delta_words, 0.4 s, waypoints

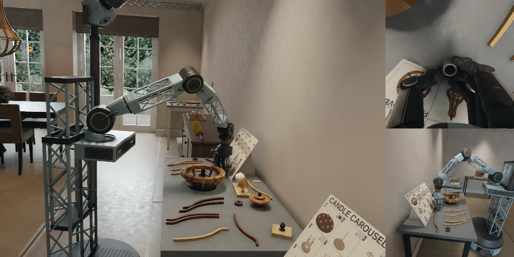R 230 640 1882, 1 100 0, -51 0 86, 24, tips 0 -24 175, 30 11 178, 0 23 178, -30 7 177. Base. Camera 674, 1 20 98, 100 -5 0

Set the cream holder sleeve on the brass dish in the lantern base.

R left 28 up 98 near 44 tipaway 1 tipleft 1 close 15t500507498i500495498m500494498r500499500 B500500500
